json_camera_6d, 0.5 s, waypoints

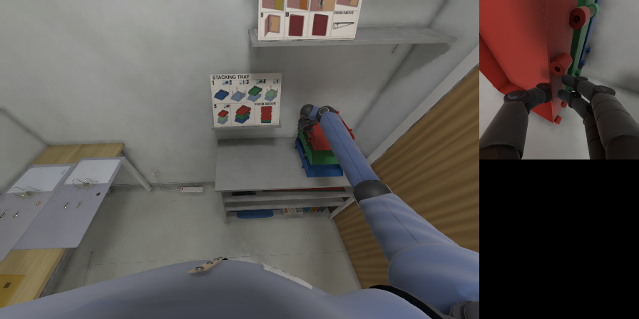R 471 -227 1110, 38 13 91, -90 28 33, 0, tips 0 -12 176, 15 14 178, -15 8 177. Base. Camera 976, 0 -63 -78
{"arm": {"position": [0.471, -0.227, 1.110], "rotation": [0.216, 0.950, -0.227, -0.899, 0.284, 0.333], "gripper": 0.000, "thumb": [0.000, -0.012, 0.176], "index": [0.015, 0.014, 0.178], "middle": [-0.015, 0.008, 0.177]}, "base": [0.000, 0.000, 0.000]}

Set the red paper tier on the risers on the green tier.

{"arm": {"position": [0.470, -0.226, 1.111], "rotation": [0.224, 0.950, -0.218, -0.895, 0.289, 0.341], "gripper": 0.000, "thumb": [0.000, 0.011, 0.165], "index": [0.015, -0.007, 0.169], "middle": [-0.015, -0.004, 0.172]}, "base": [0.000, 0.000, 0.000]}
